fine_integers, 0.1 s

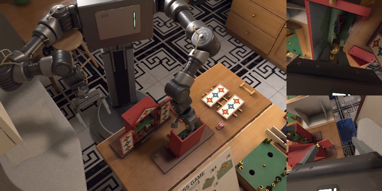R 542 -205 341, 66 24 -71, 34 -94 0, 110. L 613 221 180, 13 27 -95, -90 -36 -23, 26. Base. Camera 1151 -151 1314, -56 15 -82, 27 96 -1
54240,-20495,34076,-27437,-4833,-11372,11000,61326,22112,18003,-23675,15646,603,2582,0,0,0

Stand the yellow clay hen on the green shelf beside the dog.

54196,-20524,34084,-27429,-4831,-11374,11000,61834,22496,16971,-23313,15496,592,1979,1,1,-2
